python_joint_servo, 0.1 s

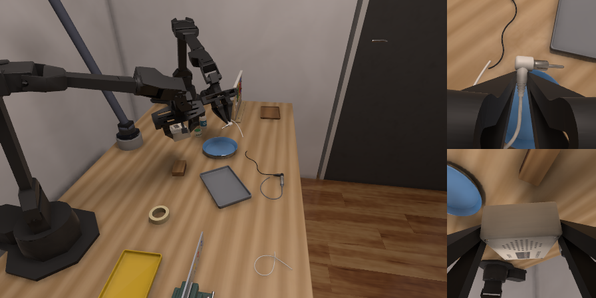R joints 44 7 100 30 69 -96, 288 -121 158, -24 42 -87, -78 -62 -8, 56. L joints 54 20 86 -11 41 -162, 406 29 137, 42 -37 -83, -67 -74 -1, 8. Camera 598 -774 558, -21 81 -55, 97 24 -2
right.servo_j([0.760, 0.114, 1.737, 0.529, 1.209, -1.668])
right.gripper.move(0.056)
left.servo_j([0.951, 0.356, 1.493, -0.190, 0.722, -2.822])
left.gripper.move(0.008)

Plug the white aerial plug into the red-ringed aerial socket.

right.gripper.move(0.046)
left.servo_j([1.021, 0.271, 1.589, -0.200, 0.709, -2.860])
left.gripper.move(0.000)
